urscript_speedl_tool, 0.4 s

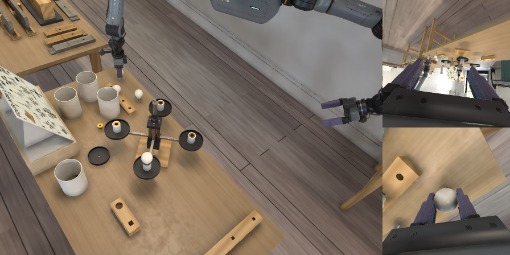R -289 1091 1258, 0 100 0, -17 0 99, 43. L 679 796 777, -76 62 20, -26 0 -97, 94. Base. Camera 1145, 10 77 63, 99 -12 0

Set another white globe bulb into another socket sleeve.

speedl(in_tool([-0.006, -0.012, -0.065, 0.00, 0.00, -0.06]), a=5) # right
rq_move(166) # right
speedl(in_tool([0.000, 0.000, 0.000, 0.00, 0.00, 0.00]), a=5) # left
rq_move(0) # left
set_base([0.000, 0.000, 0.000])
